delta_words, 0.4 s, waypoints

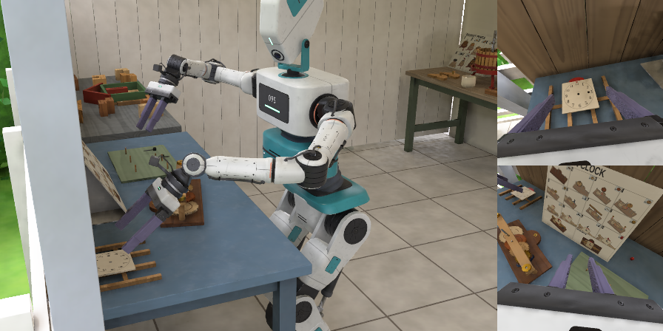R -373 599 1941, -43 75 -50, -76 0 65, 40. L -329 702 1323, -71 65 -25, -33 1 95, 128. Base. Camera 784, 0 36 93, 100 1 0

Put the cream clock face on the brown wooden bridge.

R right 0 L left 7 down 27 near 12 ccw 2 tipleft 2 B500500500
